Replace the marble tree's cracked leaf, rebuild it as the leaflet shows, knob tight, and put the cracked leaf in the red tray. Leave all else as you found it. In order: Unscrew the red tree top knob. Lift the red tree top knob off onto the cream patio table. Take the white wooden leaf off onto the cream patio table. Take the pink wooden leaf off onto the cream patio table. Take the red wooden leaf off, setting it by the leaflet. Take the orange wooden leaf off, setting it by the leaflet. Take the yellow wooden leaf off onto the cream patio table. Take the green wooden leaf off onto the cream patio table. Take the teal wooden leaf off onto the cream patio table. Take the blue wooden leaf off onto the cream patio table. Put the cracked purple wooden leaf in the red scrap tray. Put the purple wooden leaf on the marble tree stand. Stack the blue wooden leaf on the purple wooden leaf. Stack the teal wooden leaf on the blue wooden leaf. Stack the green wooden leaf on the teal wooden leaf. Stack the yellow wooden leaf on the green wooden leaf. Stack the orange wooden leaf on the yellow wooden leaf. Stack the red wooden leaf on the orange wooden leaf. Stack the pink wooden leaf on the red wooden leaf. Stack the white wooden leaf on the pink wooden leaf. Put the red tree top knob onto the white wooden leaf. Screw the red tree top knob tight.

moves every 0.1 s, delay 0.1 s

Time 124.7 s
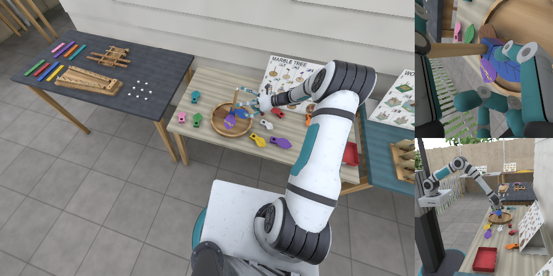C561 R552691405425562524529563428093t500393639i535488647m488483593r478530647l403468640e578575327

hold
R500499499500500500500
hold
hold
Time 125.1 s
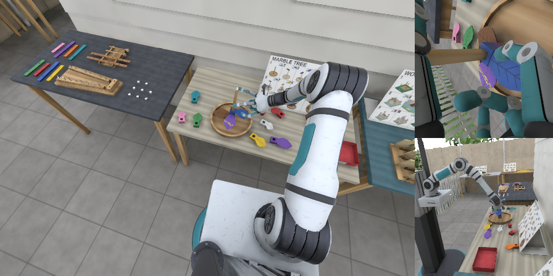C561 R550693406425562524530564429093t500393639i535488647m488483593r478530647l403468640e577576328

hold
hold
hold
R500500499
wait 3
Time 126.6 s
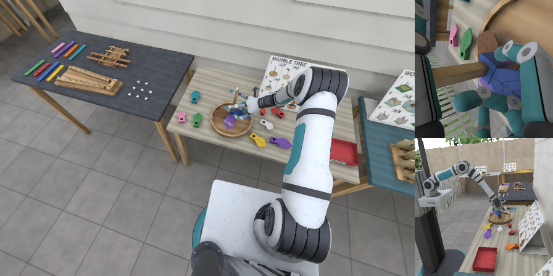C561 R540701409425562523530564429093t500393639i535488647m488483593r478530647l403468640e572582332

R496504500
hold
hold
hold
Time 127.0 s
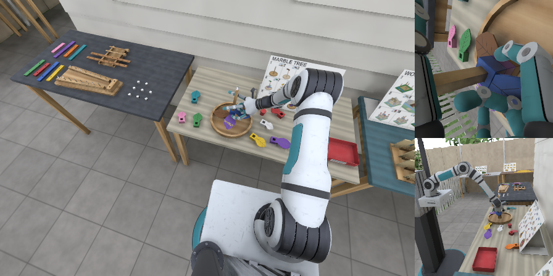C561 R538703410425562524530564429093t500393639i535488647m488483593r478530647l403468640e571585333

Ri490503500r506492500
Ri492503502r505493501
Ri492503501r506493501
Ri492503499r505493499
hold
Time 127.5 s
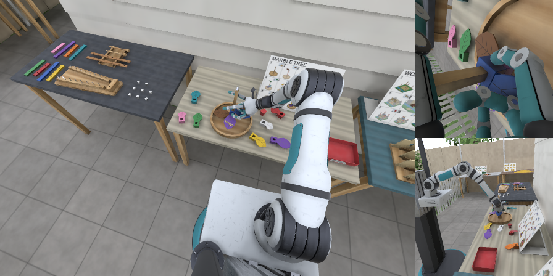C561 R538703410425562524530564429088t500393639i527491648m488483593r483523648l403468640e571585333

hold
Ri494502498r504495498
Ri491504497r506493497
Ri489505496r508491496
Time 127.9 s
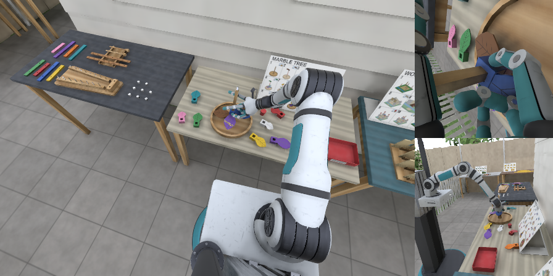C561 R538703410425562524530564429086t500393639i524492647m488483593r485520648l403468640e571585333

Ri487506495r510490494
Ri486507494r512489493
Ri486508493r513489492
R500497499
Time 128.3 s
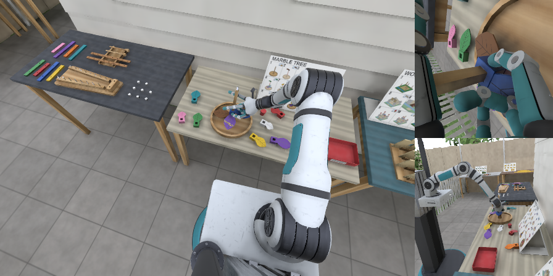C561 R538703410425562524530564429085t500393639i523492648m488483593r485519648l403468640e571585333

R500489499
R500479499
R501467500
R500460499
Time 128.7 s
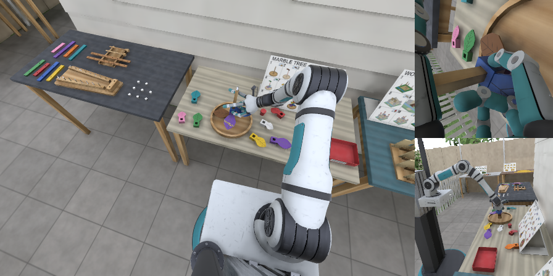C561 R538698410425562524530564429085t500393639i523492648m488483593r485519648l403468640e570581332

R500454499
R500452499
R501450499
R500450499
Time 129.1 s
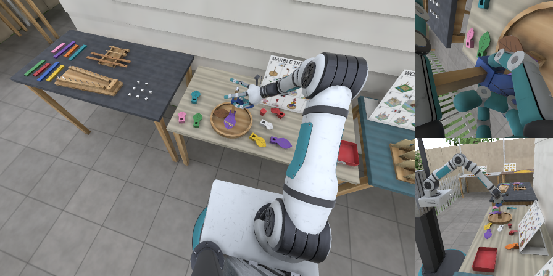C561 R538678410425562524530564429085t500393639i523492648m488483593r485519648l403468640e569568326

R500451499
R501451499
R501451499
R505455499
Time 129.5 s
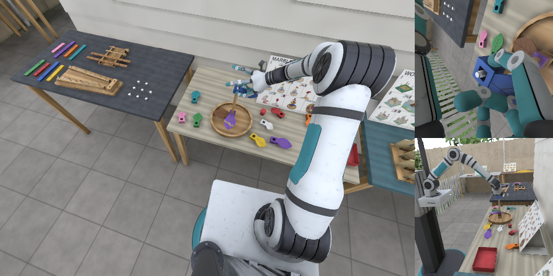C561 R538657410425562524530564429085t500393639i523492648m488483593r485519648l403468640e567557317

R522474496500502501500
R541496494500504501500
R550514493500507500500
R549522493500510500500
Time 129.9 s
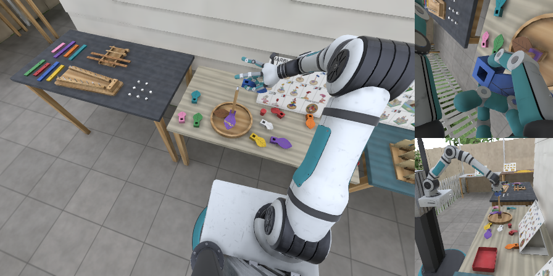C561 R550649409426561527527564428085t500393639i523492648m488483593r485519648l403468640e570552312

R546526492500511500500
R545528492500512500500
R544530492500512500500
R544531493500512500500
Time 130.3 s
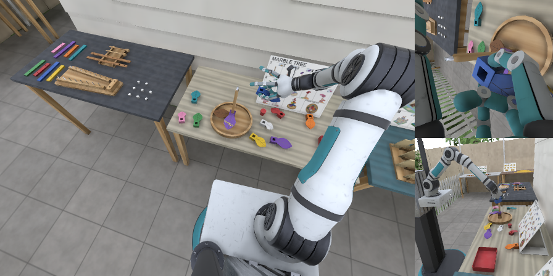C561 R570661407431561539514564424085t500393639i523492648m488483593r485519648l403468640e579555312

R543532493500512499500
R542532493500513499500
R541532493500513500500
R541533493500512500500
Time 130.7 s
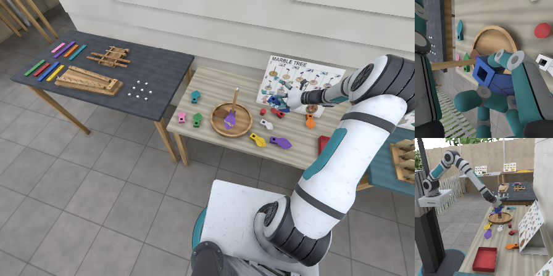C561 R589675404440561551499564423085t500393639i523492648m488483593r485519648l403468640e588562313

R541534494500512499500
R540535493500512499500
R539535493500512499500
R537536494500512499500
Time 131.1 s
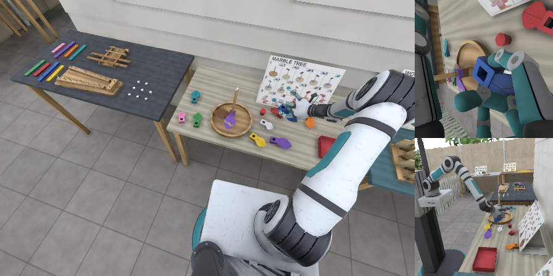C561 R607691402449562560486563424085t500393639i523492648m488483593r485519648l403468640e598571314

R536537495500512499500
R535539494500512500500
R531539495501510500500
R526539495501507499500
